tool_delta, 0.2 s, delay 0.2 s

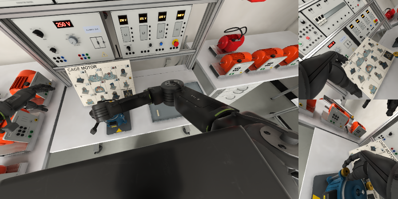R -271 540 189, 0 100 -1, -88 0 48, 2, tips -1 29 105, 25 50 105, 6 38 58, -9 34 52, -18 33 47. L -448 384 224, 10 91 41, -20 42 -88, 81, tips 13 10 103, 18 -89 104, 3 -90 105, -11 -90 102, -24 -88 86. Base. Camera 721, 0 86 50, 100 0 0

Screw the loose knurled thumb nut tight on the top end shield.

R500500500500500500498t511506499i494494497m500500499r500500500l500500500 L500500500t500500500 B500500500
